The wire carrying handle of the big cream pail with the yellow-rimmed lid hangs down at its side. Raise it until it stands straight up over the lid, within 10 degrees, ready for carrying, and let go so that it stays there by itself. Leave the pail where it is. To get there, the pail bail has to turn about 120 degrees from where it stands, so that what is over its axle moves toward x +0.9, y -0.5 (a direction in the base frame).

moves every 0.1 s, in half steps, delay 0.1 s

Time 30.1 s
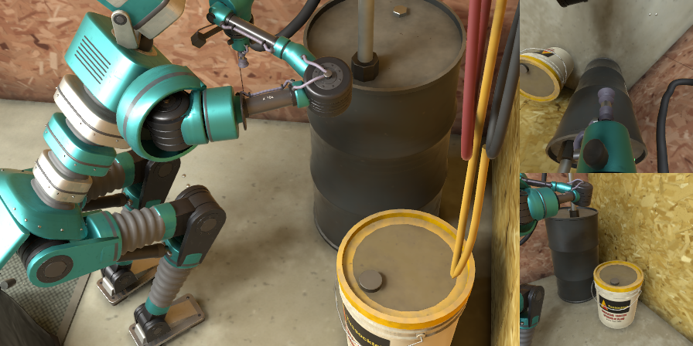C549 R462781576500600500442500582040e507750520

hold
R503508494497498500500e501496493
R507522487493494499500e503490486
R512542476489486497500e503502483
R518562464483480497500e504524479
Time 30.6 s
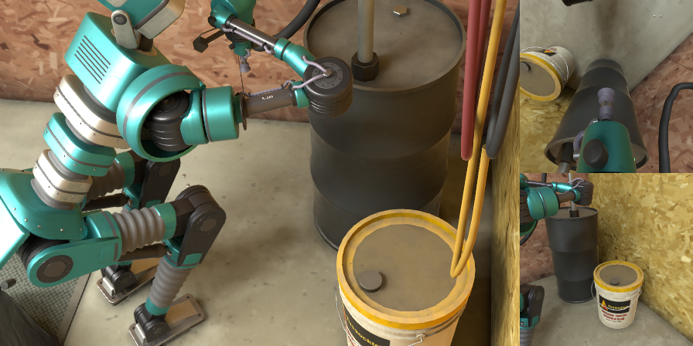C549 R463785574501600496439503580040e507749518

R505558472484478499500e500474489
R493538485489482500500e483378506
R507520487493496499500e460324504
R520512486e453364502
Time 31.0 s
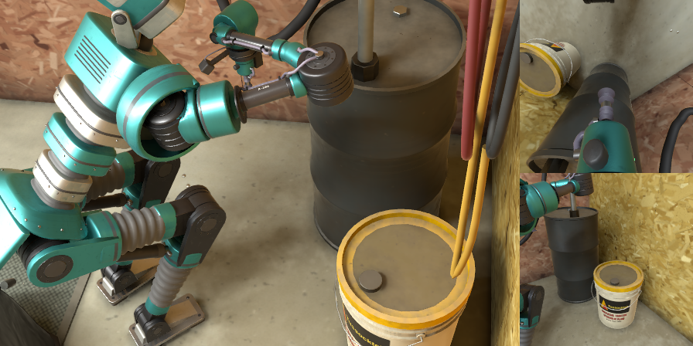C549 R464796568503599486429512569040e506739517

R514512488497500500500e466424506
R508514491496496499500e476454513
R507514493496496499500e485476513
R506514491496496499500e494492509
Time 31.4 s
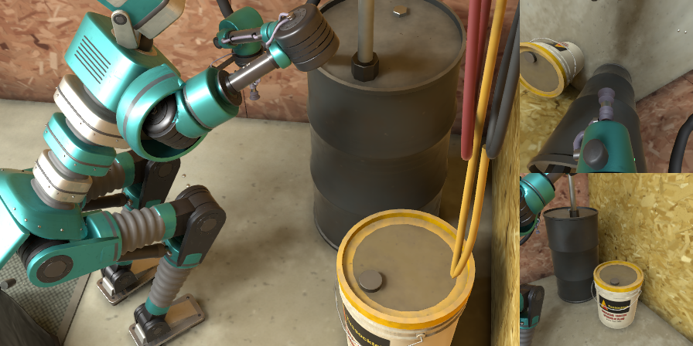C549 R467799566504599484429514569040e498718518

R506516491494496500500e500498506
R504516490494496500500e499502510
R504516493496496499500e497500511
R508532483493490499500e495498520
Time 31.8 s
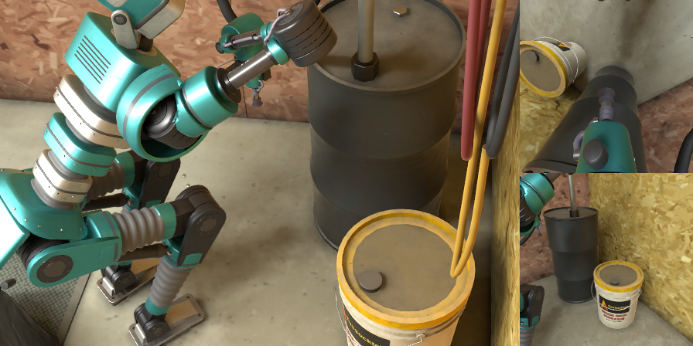C549 R468802564505598480427517566040e497717520

R518562464484480499500e488498541
R522580452477476498500e486504561
R523584447476474496500e511544544
R525584446477474495500e540590511
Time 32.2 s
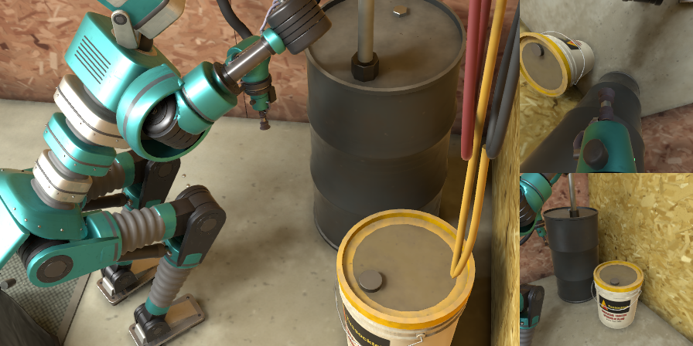C549 R472816556510594468418526552040e495717529

R526586447477474495500
R523586450476474496500e538618487
R525586451476474496500e538636464
R527588449477474498500e521622467
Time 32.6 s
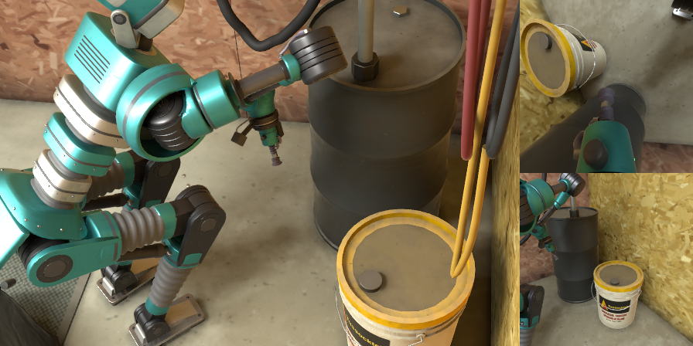C549 R477836544520587454411536529040e503739530

R523586450477474498500e508610469
R523584450477474495500e499610466
R525586449477474495500e489606465
R525586449476474496500e482598464
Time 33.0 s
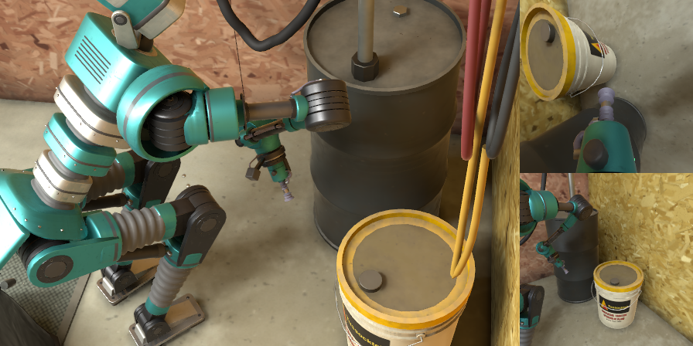C549 R483855533532577445409541503040e505765523

R523586450476474496500e474594464
R525586451479474496500e468590464
R526586450479474496500e461584465
R526586450477474498500e454582467
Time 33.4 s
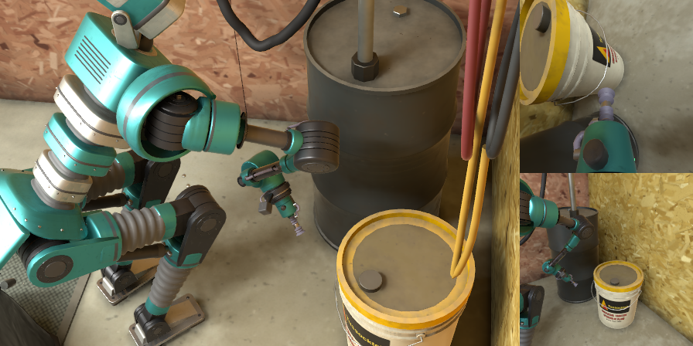C549 R489874522546565439412541478040e500787515

R525586451477474498500e447580471
R523586450479474496500e442576474
R523584453479474496500e432574479
R520574459480476498500e432564484
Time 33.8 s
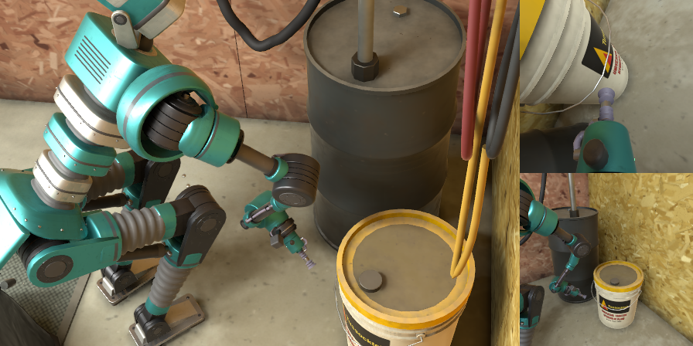C549 R494893510559552438419537454040e488804509

R516558469484482499500e440550490
R510538481492488500500e456532494
R504520490497494500500e474516495
R503508497500496500500e490506496
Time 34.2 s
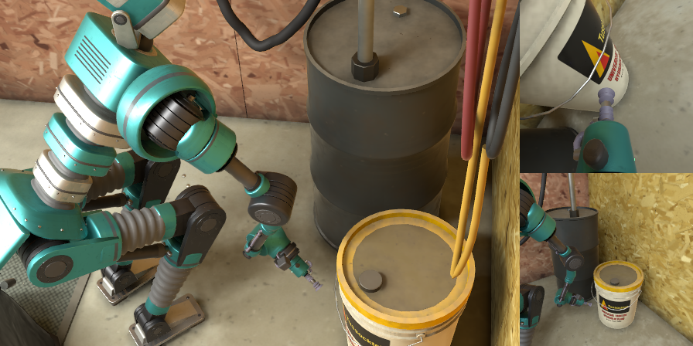C549 R497904504567545440426532441040e475816506

hold
hold
R500500500
hold
R507504496
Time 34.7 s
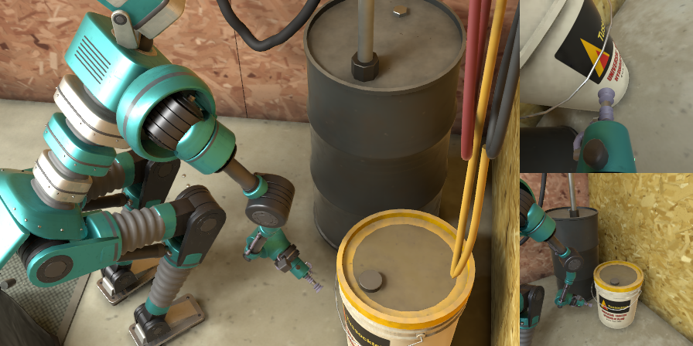C549 R497905504568545442427532440040e474817506

R520510491e487508493
R528514485e481512488
R532512481e483510489
R532508481e488506489
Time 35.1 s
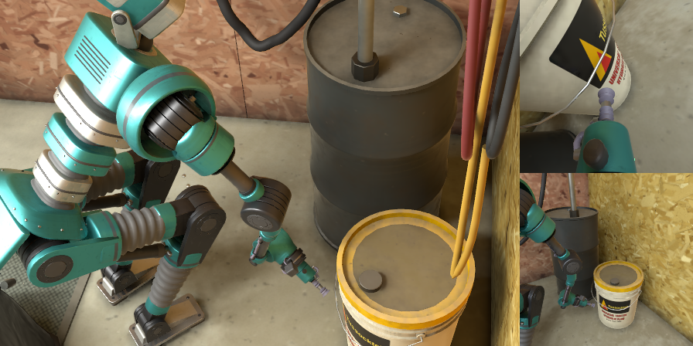C549 R501907502568545441427532440040e471818504

R528502485e496502490
R520494488e505496486
R513486493e515490481
R503480494503502503500e526480473
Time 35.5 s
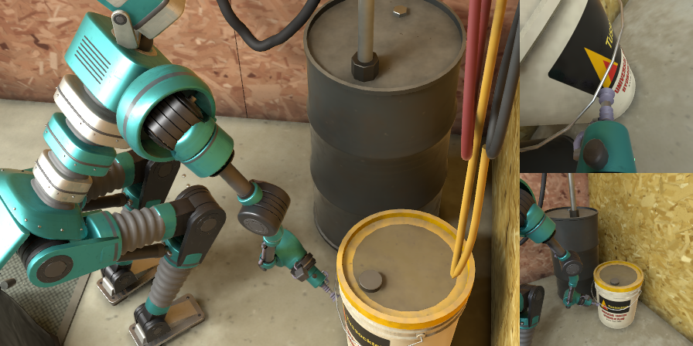C549 R507907498568545442427532440040e470819502

R491474497506504508500
R483468497509508514500
R480460498512512520500
R480450498512514522500
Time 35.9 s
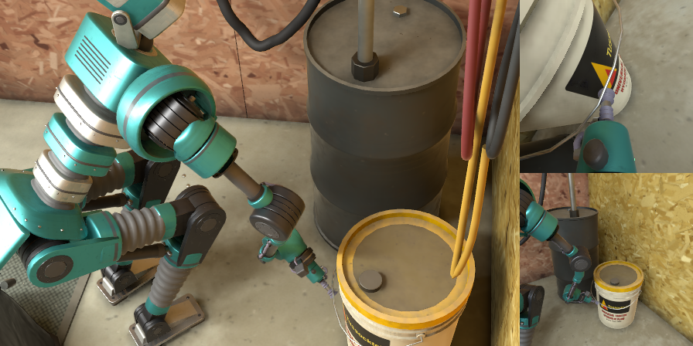C549 R505900497561553441422529445040e478813494

R483440497512516522500
R486432497512518522500
R490430499510518524500
R497430500507518521500e525438460
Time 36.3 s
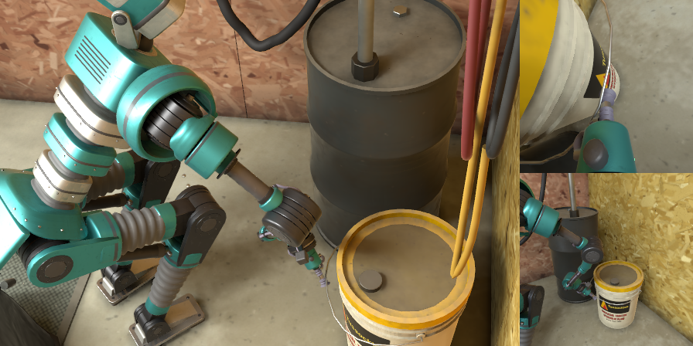C549 R501887497543568441411519458040e486800482

R504430501506516520500
R510432501506516517500
R516438501503514514500
R520444502502512513500
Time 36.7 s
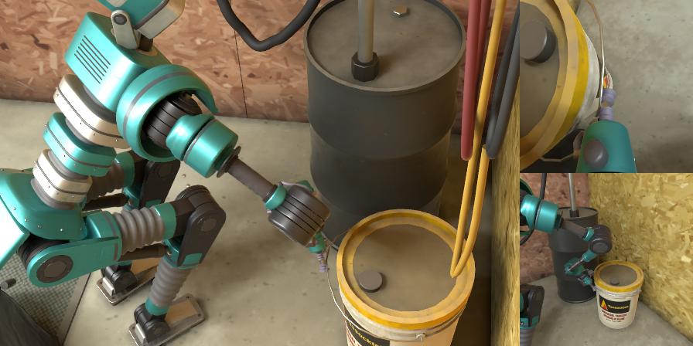C549 R502871497526576440405508469040e490788473

R524446504503512511500
R527450504502510510500
R533452504503508508500
R537452505503508508500
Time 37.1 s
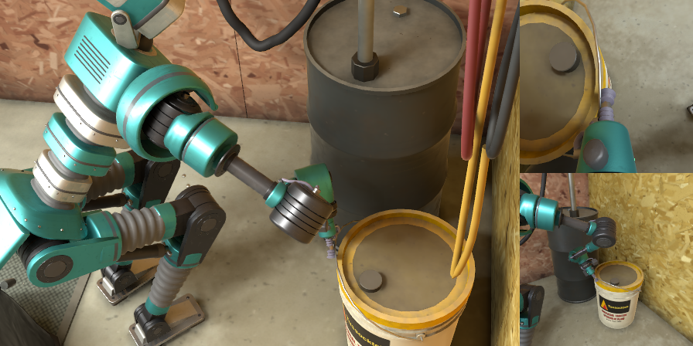C549 R506860498515579441403501477040e491780469

R544450506503508506500
R552452506503508503500
R561454506503506503500
R567458509506502500500e511480508
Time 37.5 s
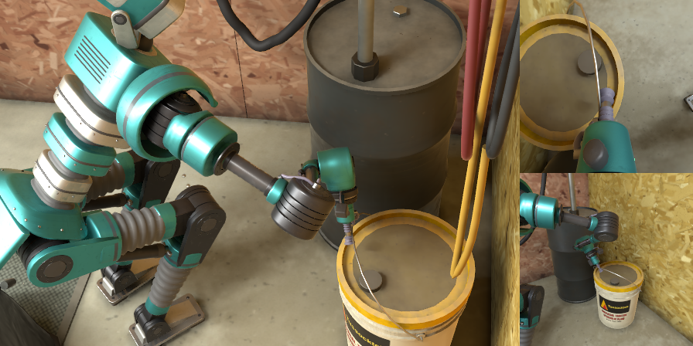C549 R517849499509581442402498482040e492774467

R570464512507500496500e513480510
R568472510507500496500
R564482509507498493500
R557488508506498491500
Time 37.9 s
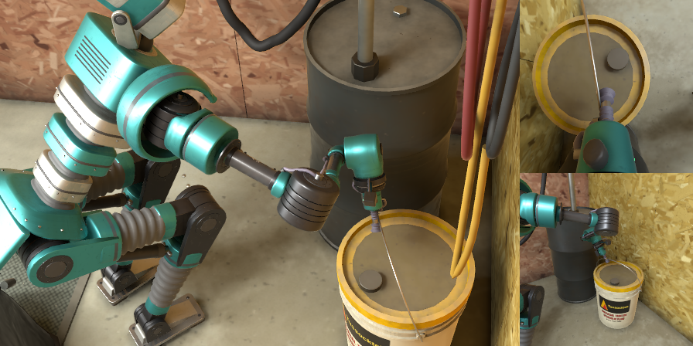C549 R532841501510584447402501482040e494770469

R548492508506496491500
R538496506507496493500
R528500505506496494500
R518500504
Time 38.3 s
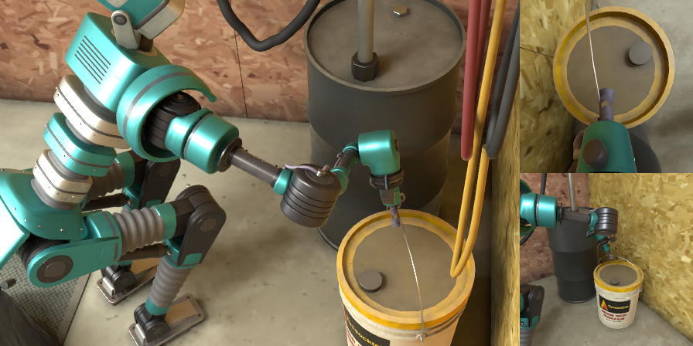C549 R542840503516586451402507480040e496771471

hold
R503500500
hold
hold
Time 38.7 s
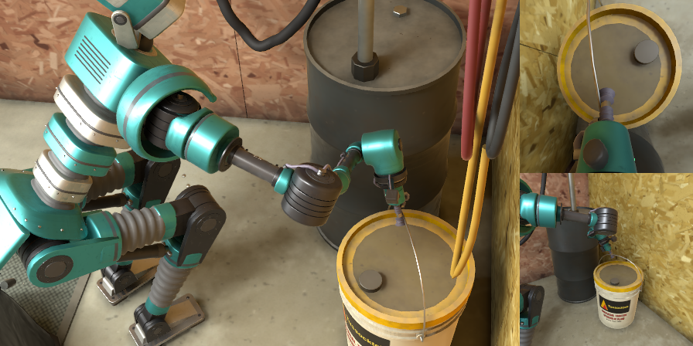C549 R544840503518586451403508479040e496771472

hold
R486498497
R470498496
R453494494
R439488491
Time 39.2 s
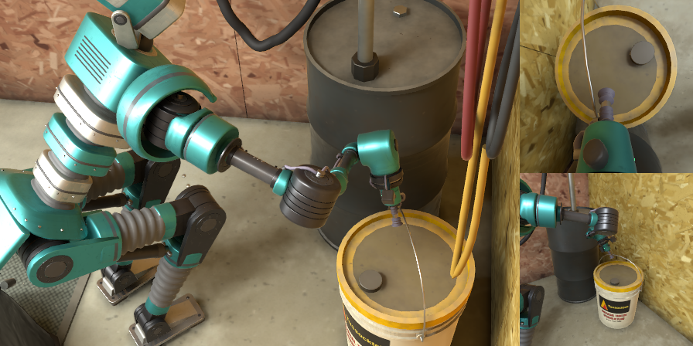C549 R540840503518586451403508479040e495770470

R435480490
R439478491
R452480492
R469484495
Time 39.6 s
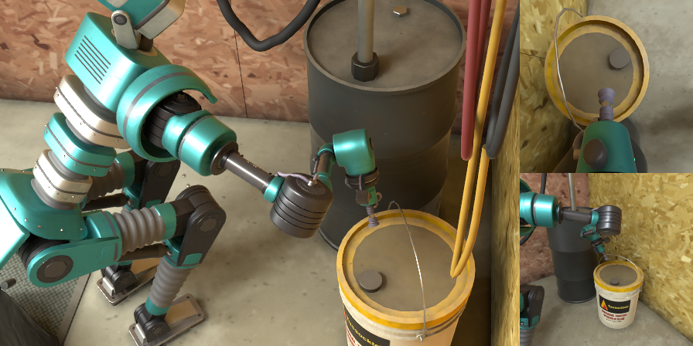C549 R527836501518586452403509479040e491767462

R484492499
hold
R500500500500500500500
hold
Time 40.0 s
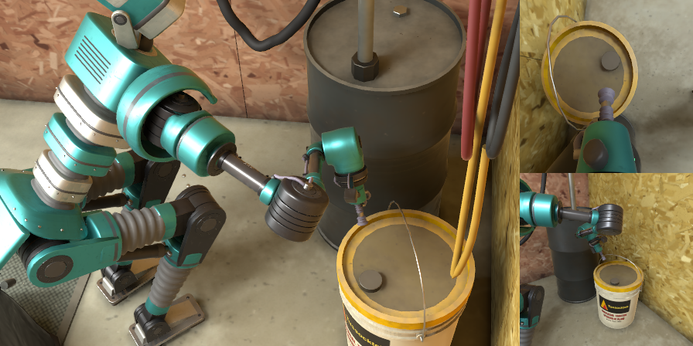C549 R522834500518586451403508479040e489766460

hold
hold
hold
hold
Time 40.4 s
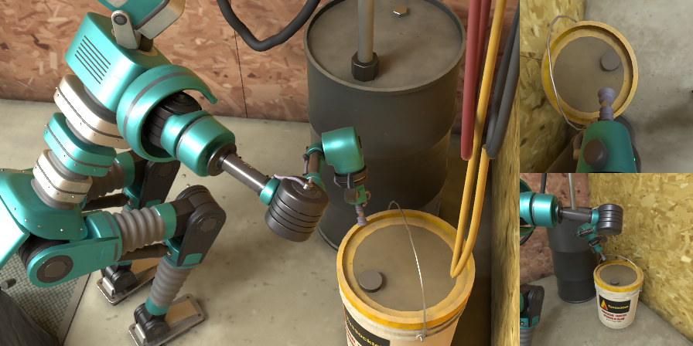C549 R522834500518586452403509479040e489766460

hold
hold
hold
hold
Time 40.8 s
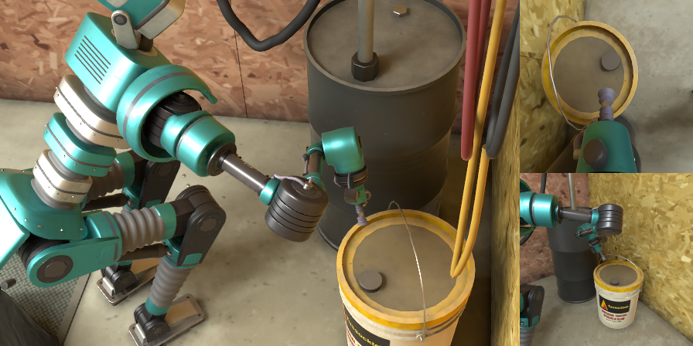C549 R522834500518586452403509479040e489766460

done
